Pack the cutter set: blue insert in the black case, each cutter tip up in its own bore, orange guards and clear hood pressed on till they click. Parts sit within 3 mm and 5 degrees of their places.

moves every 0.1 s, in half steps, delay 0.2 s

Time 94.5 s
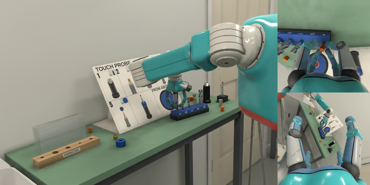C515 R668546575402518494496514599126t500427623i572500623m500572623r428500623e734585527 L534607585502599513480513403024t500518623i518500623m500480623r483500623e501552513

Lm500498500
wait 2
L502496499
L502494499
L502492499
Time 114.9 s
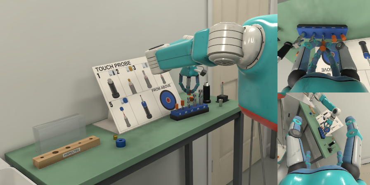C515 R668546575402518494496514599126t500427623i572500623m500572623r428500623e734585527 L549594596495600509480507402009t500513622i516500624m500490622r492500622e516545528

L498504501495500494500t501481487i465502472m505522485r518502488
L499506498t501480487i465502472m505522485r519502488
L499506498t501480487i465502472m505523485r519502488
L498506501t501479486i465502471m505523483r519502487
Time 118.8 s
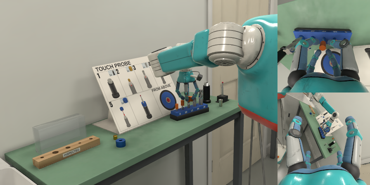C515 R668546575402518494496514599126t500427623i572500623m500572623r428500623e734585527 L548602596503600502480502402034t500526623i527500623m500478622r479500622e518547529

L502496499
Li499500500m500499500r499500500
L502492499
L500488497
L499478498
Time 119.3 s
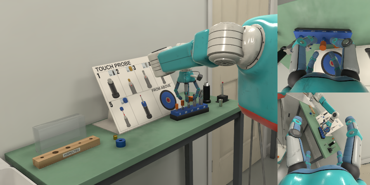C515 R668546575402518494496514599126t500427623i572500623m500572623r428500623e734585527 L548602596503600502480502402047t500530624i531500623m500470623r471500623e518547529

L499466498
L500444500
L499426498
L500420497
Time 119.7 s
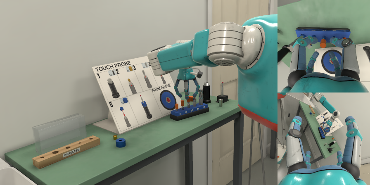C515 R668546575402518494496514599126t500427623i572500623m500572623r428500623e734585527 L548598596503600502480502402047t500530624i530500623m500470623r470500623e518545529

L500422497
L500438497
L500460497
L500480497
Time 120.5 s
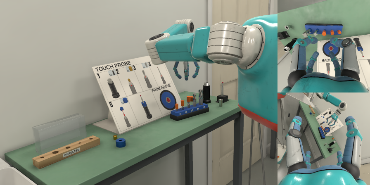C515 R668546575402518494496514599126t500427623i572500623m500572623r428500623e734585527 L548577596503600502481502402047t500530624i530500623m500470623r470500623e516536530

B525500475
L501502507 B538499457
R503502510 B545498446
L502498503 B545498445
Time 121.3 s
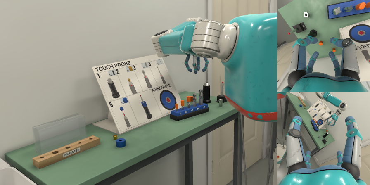C515 R681547589402518511514515598126t500427623i572500623m500572623r428500623e738585530 L567578632504600501463502407047t500530624i530500623m500470623r470500623e525536572

R497496492
hold
hold
hold
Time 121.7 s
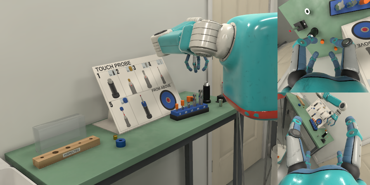C515 R680546590402518511514514598126t500427623i572500623m500572623r428500623e738585533 L566577632504600501464503407047t500530624i530500623m500470623r470500623e524536574

hold
hold
R501498502
hold
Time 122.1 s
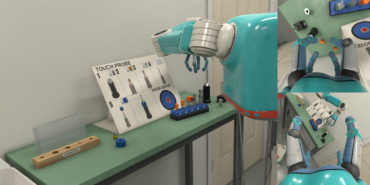C515 R680546591402518511513514598126t500427623i572500623m500572623r428500623e738585533 L566577632504600501464503407047t500530624i530500623m500470623r470500623e523536573

L497502502t500501500i501500500m500499500r499500500 B500500500
L490512513504498502500
L480530529508498504500
R499498498 L468546546512496508500
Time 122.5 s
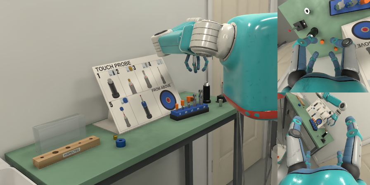C515 R680546591402518511513514598126t500427623i572500623m500572623r428500623e738585533 L565578633504600501464502407047t500530624i530500623m500470623r470500623e524536573

L458558554516494510500
L451564554519494511500
L447566550522494511500
L441566545521494514500
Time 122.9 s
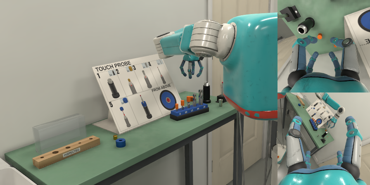C515 R680547591402518511513514598126t500427623i572500623m500572623r428500623e738585533 L559587642498600509467508406049t500531624i531500623m500469623r469500623e526539573

L437566537520494512500
L437560527517496509500
L443548515513496507500
L455530508508496507500
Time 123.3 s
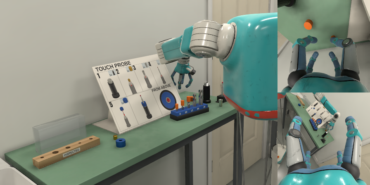C515 R680547591402518511513515598126t500427623i572500623m500572623r428500623e738585533 L546602653489597523469519407049t500531624i531500623m500469623r469500623e527545572

L474514503505498503500
L492504499
L498498497501500502500
hold
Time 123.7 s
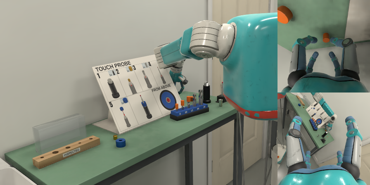C515 R680547591402518511513514598126t500427623i572500623m500572623r428500623e738585533 L536610655484594529470524408049t500531624i531500623m500469623r469500623e525549571

hold
L499502496t500494500i494500500m500505500r505500500
L499506493
L497512492t500494500
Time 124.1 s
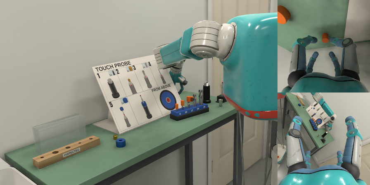C515 R680547591402518511513514598126t500427623i572500623m500572623r428500623e738585533 L536611655483594530470524408049t500531624i531500623m500469623r469500623e525549570

L497516492t500494500i494500500m500505500r505500500
L495522494t500494500i494500500m500505500r505500500
L498520497t500494500i494500500m500505500
L499516498t500494500i494500500m500505500r505500500
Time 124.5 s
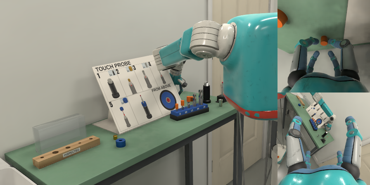C515 R680547591402518511513514598126t500427623i572500623m500572623r428500623e738585533 L535614654483594530470524408037t500524624i525500623m500474623r474500623e524551570

L500512500t500494500i494500500m500505500r505500500
L499506498t500494500i494500500m500505500r505500500
L499502498t500494500i494500500m500505500r505500500
Lt500494499i494500499m500505500r505500500
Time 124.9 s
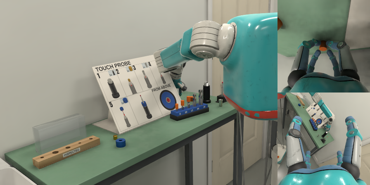C515 R680547591402518511513514598126t500427623i572500623m500572623r428500623e738585533 L535618654483594530470524408024t500517624i519500624m500479623r479500623e525553569

Lt500500499i499500499m500500499r505500500
Lt500493496i490500495m500510495r508500496
Lt500483490i477500486m500524486r522500487
Lt500476484i467500476m500533477r530500477
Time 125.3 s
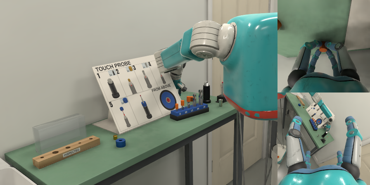C515 R680546591402518511513514598126t500427623i572500623m500572623r428500623e738585533 L535618654483594530470524408020t500514624i515500624m500481624r483500624e525553569

L502494499t500481489i473500482m500528483r525500484
L502484499t500483489r523500485
L504470499
L517460502499500498500
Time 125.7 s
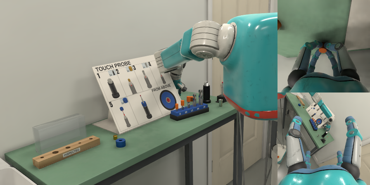C515 R680547591402518511513514598126t500427623i572500623m500572623r428500623e738585533 L535618654483594530470524408015t500511622i513500623m500482623r486500622e525553569

L537452501498502497500e508474514
L556444486496504498500
L562436466494504499500
L553436438492504496500
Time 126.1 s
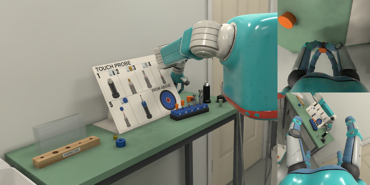C515 R680547591402518511513515598126t500427623i572500623m500572623r428500623e738585533 L540610654485595529469523408015t500511622i513500623m500482623r486500622e525549571

L538440416492504496500t500482489i473499481m500530481r525499484
L524450402490504497500t500480487i470499478m500533478r527499481
L517458397490504497500t500478485i467499474m500535474r530499478e441488471
L512464393490504497500t500477483i466499472m500536472r531499476
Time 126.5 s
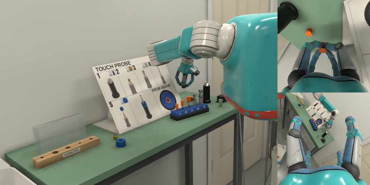C515 R680546591402518511513514598126t500427623i572500623m500572623r428500623e738585533 L551597640487596524467519408015t500511622i513500623m500482623r486500622e518545569

L510468390489504496500i466499472r531499476
L508474391489504496500i466499472r531499476
L509480396490504497500t500477484i466499472r531499476
L510490416t500478484i466499472m500536473r531499476
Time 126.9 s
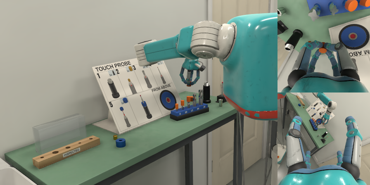C515 R680546591402518511513514598126t500427623i572500623m500572623r428500623e738586533 L554590617490598518464514408015t500510622i513500623m500482623r486500622e505543562

L510498438496502498500i466499472r531498476
L508510465t500480487i469498476m501534476r528498480
L504516486t500484491i475498483m501528483r523498486
L502512496i474498483m501529482r523498486
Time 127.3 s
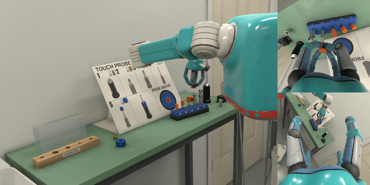C515 R680546591402518511513514598126t500427623i572500623m500572623r428500623e738585533 L556589601492598515463511408015t500510622i513500623m500482623r486500622e499544557

Li474498483m501528482r523498486
Li474498483m501528482r523498486
Li474498482m501528482r523497485
Li474497482m501528482r523497485
L500502497503500498500i474497482m501528482r523497485
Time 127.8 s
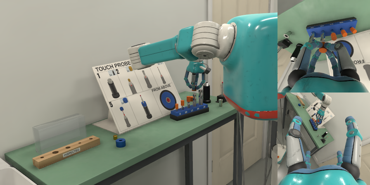C515 R680546591402518511513514598126t500427623i572500623m500572623r428500623e738585533 L557591600492599515463511408015t500511623i513500623m500482623r485500622e499545556

L501506494506500495500i474497482m501528482r523497485
L501510494506500495500i474497482m501528482r523497485
L502510496505500496500i474497482m501528482r523497485
L502508499i474497482m501528482r523497485
L500508500i474497482m501528482r523497486
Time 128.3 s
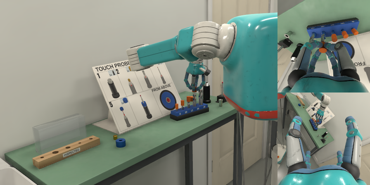C515 R680546591402518511513514598126t500427623i572500623m500572623r428500623e738585533 L557593600494598518463515408015t500511623i513500623m500482623r485500622e498546554

L500506500i474497482m501528482r523497486
L498504501i474497482m501528482r523497486
L500504500i474497482m501528482r523497486
L500504497i474497482m501529482r523497486
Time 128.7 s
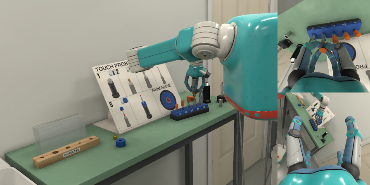C515 R680546591402518511513514598126t500427623i572500623m500572623r428500623e738585533 L557595600495598519463516408015t500511623i513500623m500482623r485500622e497548553

L500502497i474497482m501529482r523496486
Li474497482m501529482r523496486
Li474496482m501529482r523496486
Li474496482m501529482r523496486
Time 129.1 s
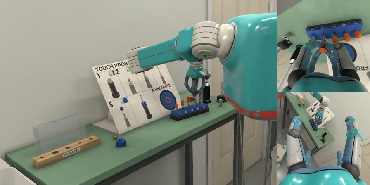C515 R680546591402518511513514598126t500427623i572500623m500572623r428500623e738585533 L557596600495598519463516408015t500511623i513500623m500482623r485500622e497548553

Li474496482m501529482r523496486
L499504498i474496482m501529482r523496486
L499510498i474496482m501529482r523496486
L499516498t500484490i474496482m501529481r523496486
L502518499i474496482m501529481r523496486
L502518499i474496482m501529481r523496486
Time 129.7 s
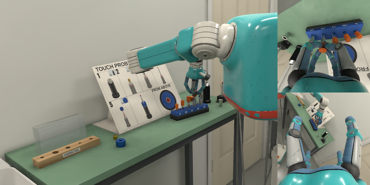C515 R680546591402518511513514598126t500427623i572500623m500572623r428500623e738585533 L557598600495598519463516408015t500511623i513500623m500482623r485500622e497549553

L500514500i474496482m501529481r523496486
L499516498t500482489i471496479m501532478r526496483
Lt500480486i469496475m501535474r529496479
L499510498t500478484i466497472m501537470r531496476
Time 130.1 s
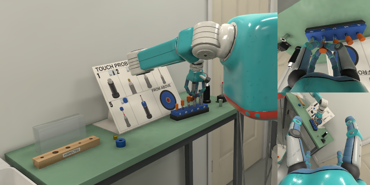C515 R680546591402518511513514598126t500427623i572500623m500572623r428500623e738585533 L557600600495598519463516409015t500511623i513500623m500482623r485500622e498550552

L498506497i466497473m501537471r531496477
L498500497t500479485i467497473m501536473r531496477
L499496498i467496473m501536473r531496477
L499496498i467496473m501536473r531496477
Lt500481488i469496476m501534476r528496480
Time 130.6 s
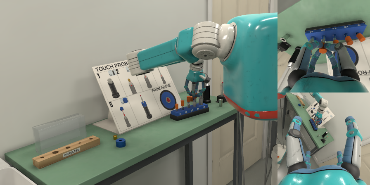C515 R680547591402518511513514598126t500427623i572500623m500572623r428500623e738586533 L557600600495598519463516408015t500510622i512500622m500482623r486500622e497550552

Lt500486492i475496483m501528482r522495486
Li475495483m501528482r522495486
Lt500489494i480498488m501523487r518498490
Lt500496498i493499497m500508497r507499497
Lt500500499i501500500m500499500r499500500
Lt500502500i501500500m500498500r498500500
Lt500503499i502500499m500497499r497500499
Lt500504499i503500499m500497499r497500499
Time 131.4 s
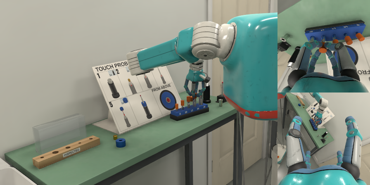C515 R680546591402518511513514598126t500427623i572500623m500572623r428500623e738585533 L557600600495598519463516408018t500512623i515500623m500480623r484500622e497550552

Lt500514500i513500499m500488500r487500500
Lt500518500i517500500m500485500r484500501
Lt500515501m500488501r488500502
Li509500501m500496501
